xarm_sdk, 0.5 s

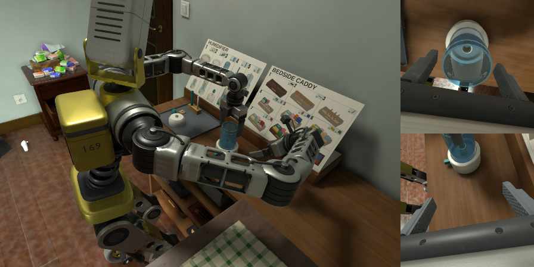R 507 -165 147, -12 72 -69, 99 16 0, 110. L 478 10 139, 0 0 -100, 15 -99 0, 92. Base. Camera -99 -660 759, 43 67 -60, 87 -50 6
right.set_servo_cartesian([506.7, -165.0, 147.1, -179.8, -46.6, 99.3])
right.set_gripper_position(846)
left.set_servo_cartesian([477.5, 9.9, 138.9, 179.7, -0.1, 8.5])
left.set_gripper_position(713)
base.move(0.0, 0.0, 0.0)

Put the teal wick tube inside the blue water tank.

right.set_servo_cartesian([506.6, -165.0, 147.2, -179.9, -46.6, 99.3])
left.set_servo_cartesian([482.2, 84.9, 210.5, 179.8, 0.0, 8.4])
